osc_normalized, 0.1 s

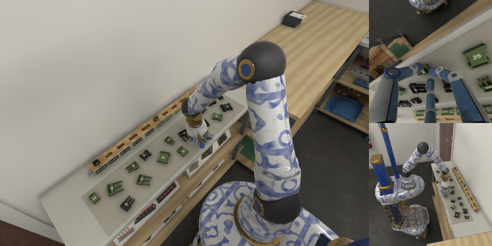R 431 -142 32, 0 -21 -98, 90 42 -10, 23, tips 0 -27 147, 4 2 144, -23 14 147. Base. Camera 101 283 793, 45 -45 -77, -73 -69 -2

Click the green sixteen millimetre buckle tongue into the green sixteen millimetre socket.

[0.000, 0.000, 0.000, 0.000, 0.000, 0.000, 0.68, 0.000, 0.000, 0.000, 0.000, 0.000, 0.000, 0.000, 0.000, 0.000, 0.000, 0.000, 0.000]
